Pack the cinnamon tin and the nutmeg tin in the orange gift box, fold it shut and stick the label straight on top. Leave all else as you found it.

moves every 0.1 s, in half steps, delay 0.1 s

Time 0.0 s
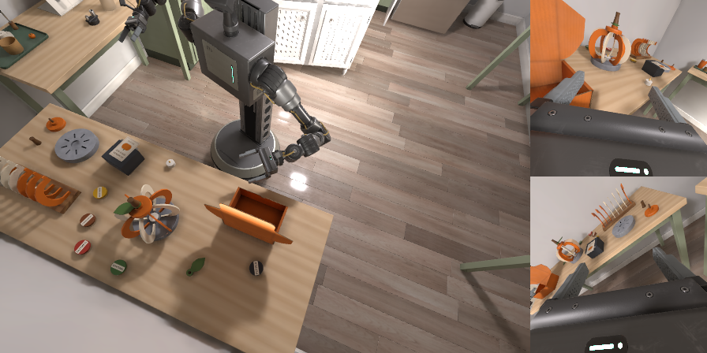C564 R333699527463529412421540546110e403662632 L485721364406507466465492593110e578752431

hold
B495500505
B483500518
R503498501 B467499536
R506496504 L509496505 B453498551
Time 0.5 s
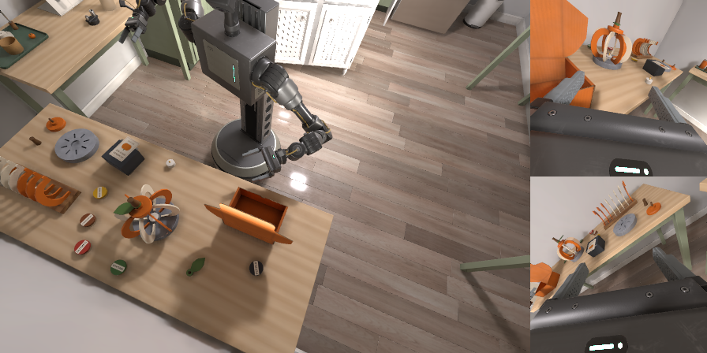C564 R335700525466530411419540544110e402662632 L491722367407507463462492592110e581752434

L509496507 B445497558
B445497557
R497502499 B452498550
B465499536
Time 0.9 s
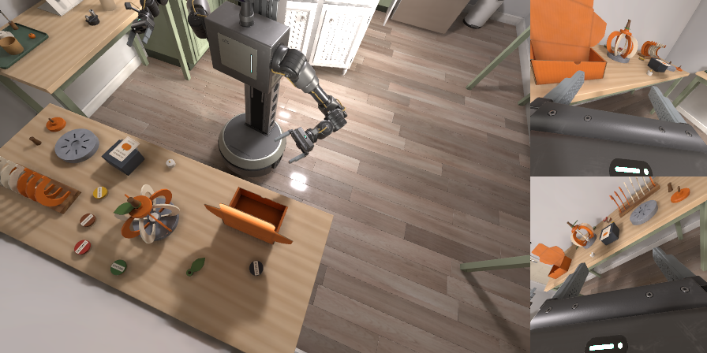C564 R348699521481529406413539530110e396662636 L529721391415507448448492585110e604751469

R496504495 B481499520
L496502495 B499500510
R497502497 L492504492 B515500513
B529500525
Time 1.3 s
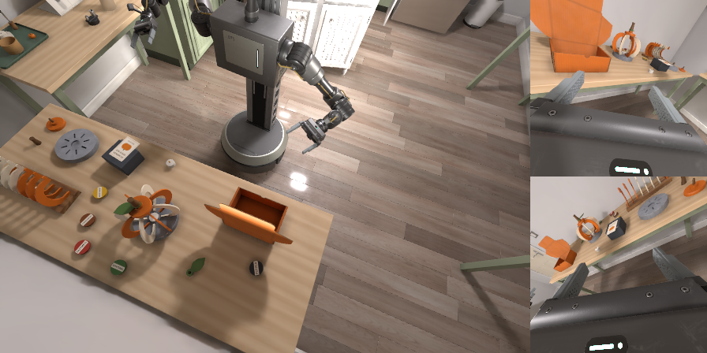C564 R352699518486529405412539525110e393662638 L540721399418507443443492582110e613751486

R498500494 L498502494 B541501539
R499500492 L503502497 B550502550
B558503559
B564503562
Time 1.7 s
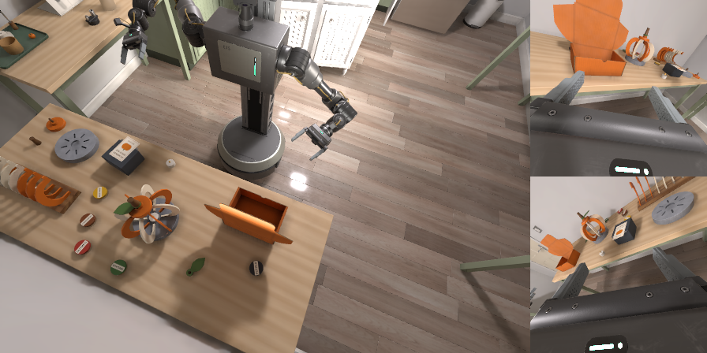C564 R348699486497529404409540514110e378662613 L549721389425507434434492575110e611751484

B566504563
B567504564
B563503560
B557503553
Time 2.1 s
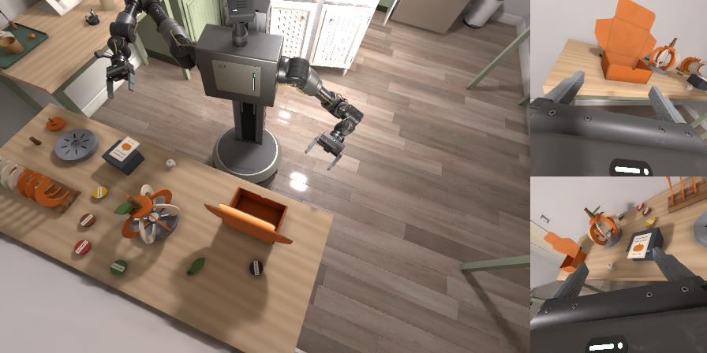C564 R351699434515529406408540498110e357662566 L565721375438507422421492561110e610751482

B548502546
B536502535
B524501522
R500498509 B512501511
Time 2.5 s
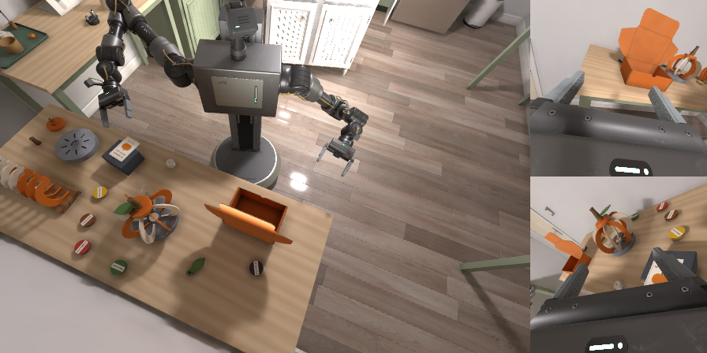C564 R358699400527529408409540486110e346662528 L578721368448507415414492551110e609751479

L497498503
hold
L498498501
hold
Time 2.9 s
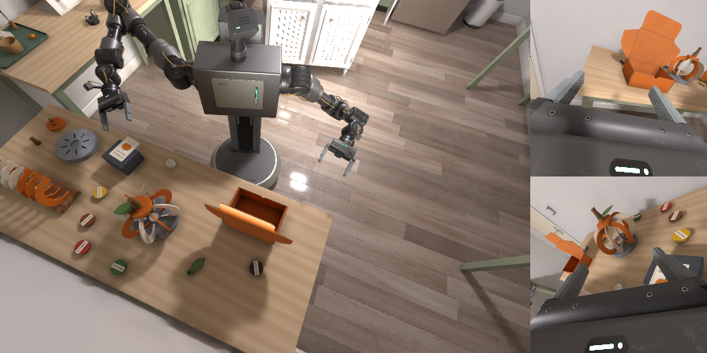C564 R358699398527529408409540486110e346662523 L578721368449507414414492550110e609752478

hold
hold
hold
R495506485503502501470 B500500500
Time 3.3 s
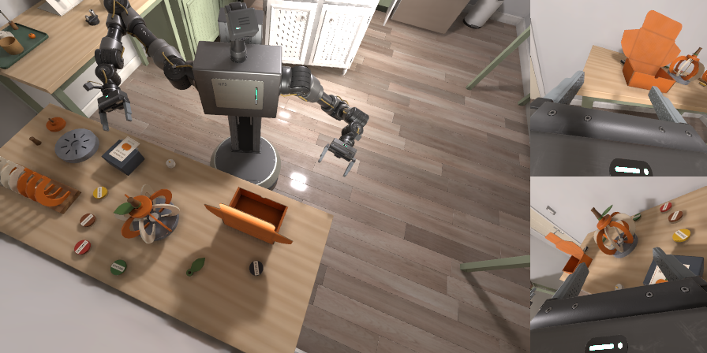C564 R358699398527529408409540486110e346662523 L578721368449507414414492550110e609752478

R490512461505506502500
R479524426509512505500
R471534397512518508500
R463544374516524511500
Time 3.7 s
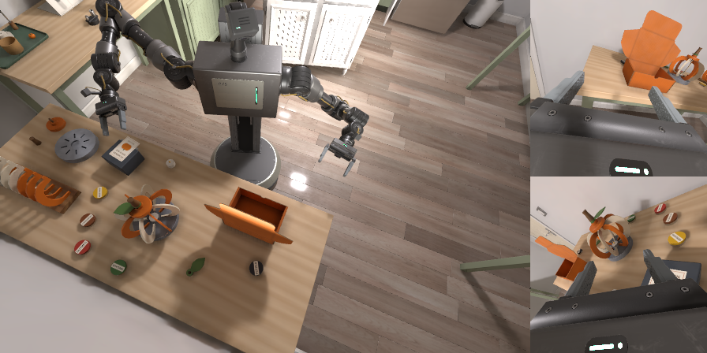C564 R355702389522533408408538492080e340661516 L578721368449507414414492550110e609752478

R460548363516526513500
R457550360517528514500
R456550362517528514500
R454552368517530514500
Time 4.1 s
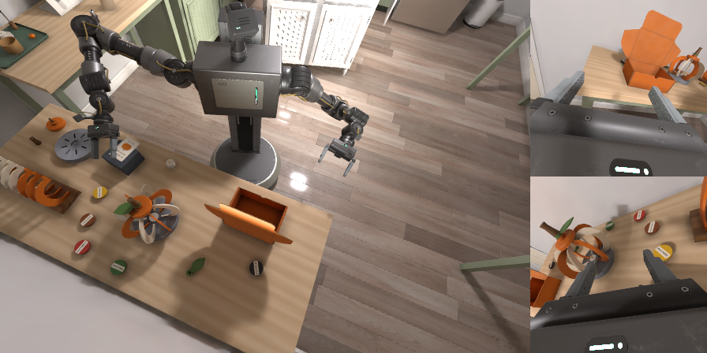C564 R348712363504545411405530511080e324664486 L578721368449507414414492550110e609752478

R449554372515532515500
R444562380516536517500
R440568387517540519500e522648320
R440574393517542519500
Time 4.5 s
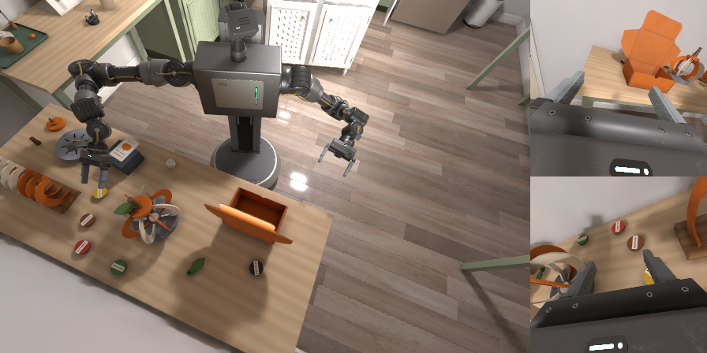C564 R337723338480553418408518534080e317688453 L578721368449507414414492550110e609752478

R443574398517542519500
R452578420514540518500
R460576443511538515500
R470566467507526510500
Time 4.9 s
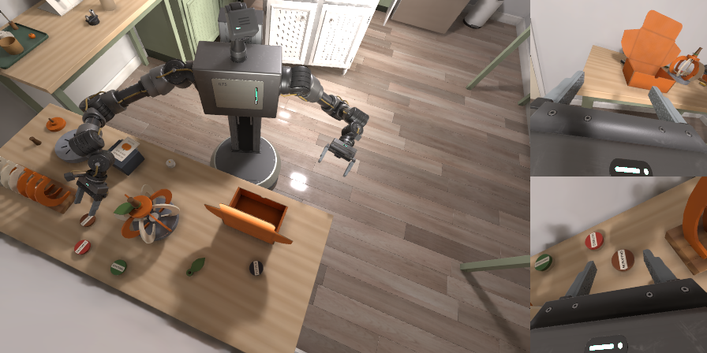C564 R327738320454558432419504558080e326707424 L578721368449507414414492550110e609751478

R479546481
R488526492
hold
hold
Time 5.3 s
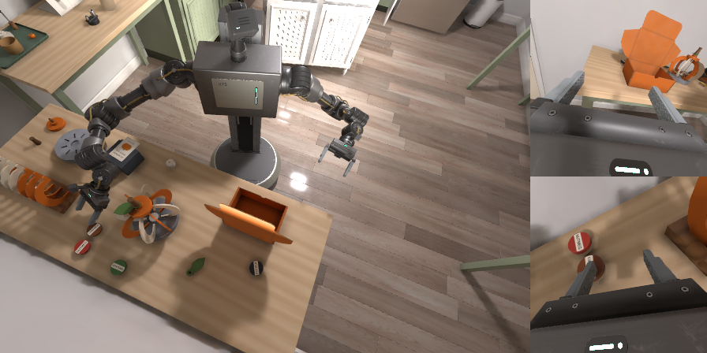C564 R324746317447557437424500565080e331712418 L578721368449507414414492550110e609751478

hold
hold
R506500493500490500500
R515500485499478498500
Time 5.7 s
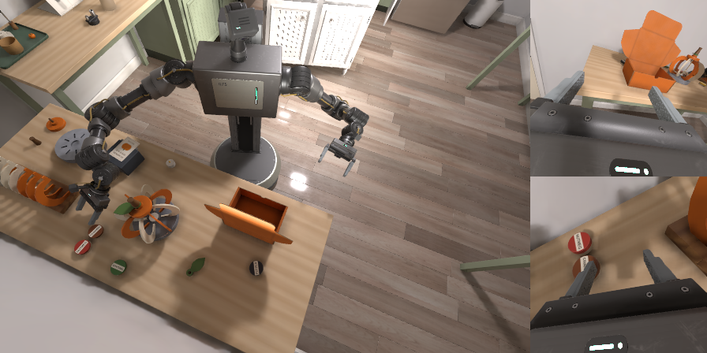C564 R324746317447557437424500564080e330712418 L578721368449507414414492550110e609752478

R529500470498458496500
R541498458498444496500
R545500452498438501500
R543508453497442503500
